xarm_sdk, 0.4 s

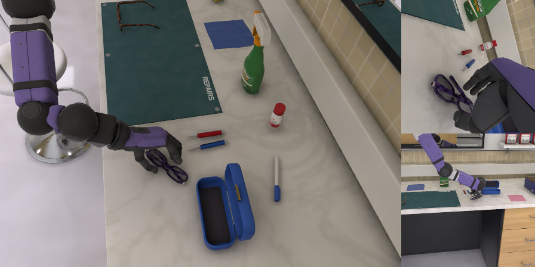R 443 230 27, 37 29 -88, -38 91 14, 39, tips 15 20 122, 21 75 123, 4 75 123, -12 76 120, -28 77 107. Base. Camera 865 204 721, -57 15 -81, 21 98 4
arm.set_servo_cartesian([443.2, 229.8, 27.3, 170.8, 26.7, -161.8])
arm.set_gripper_position(361)
arm.move_thumb(15.2, 20.3, 121.6)
arm.move_index(21.3, 74.6, 122.8)
arm.move_middle(4.1, 74.9, 122.7)
arm.move_ring(-12.3, 75.9, 119.6)
arm.move_little(-27.7, 76.8, 106.8)
base.move(0.0, 0.0, 0.0)

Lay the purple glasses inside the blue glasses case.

arm.set_servo_cartesian([442.7, 229.8, 27.0, 170.8, 26.7, -161.8])
arm.set_gripper_position(255)
arm.move_thumb(15.3, 26.5, 121.6)
arm.move_index(21.3, 68.2, 122.8)
arm.move_middle(4.2, 68.0, 122.7)
arm.move_ring(-12.3, 66.2, 119.6)
arm.move_little(-28.0, 62.3, 107.8)
